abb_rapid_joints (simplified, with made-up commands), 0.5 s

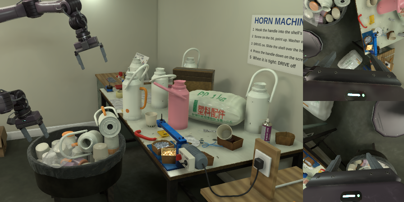R joints 0 30 -58 113 2 -75 -6, 338 -39 163, 33 5 -94, -87 41 -28, 81. L joints 105 21 -99 76 -76 3 40, 624 70 473, 30 -8 -95, 91 -27 31, 110. Torso joints 886. Base. Camera 482 -1341 712, 28 91 -30, 96 -30 0
T_ROB_R: MoveAbsJ [-0.1,29.5,-57.6,112.7,2.4,-75.0,-5.7], v10, fine, tool0;
T_ROB_R: g_MoveTo 80.6;
T_ROB_L: MoveAbsJ [105.0,20.5,-98.7,75.8,-76.2,2.8,39.6], v10, fine, tool0;
T_ROB_L: g_MoveTo 110.0;
Set_torso [885.8];
Set_base [0.0,0.0,0.0];

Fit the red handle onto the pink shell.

T_ROB_R: MoveAbsJ [0.9,19.8,-54.9,114.8,-3.5,-89.5,-19.2], v150, fine, tool0;
T_ROB_R: g_MoveTo 49.6;
T_ROB_L: MoveAbsJ [105.0,20.6,-98.7,75.9,-76.1,2.7,39.6], v10, fine, tool0;
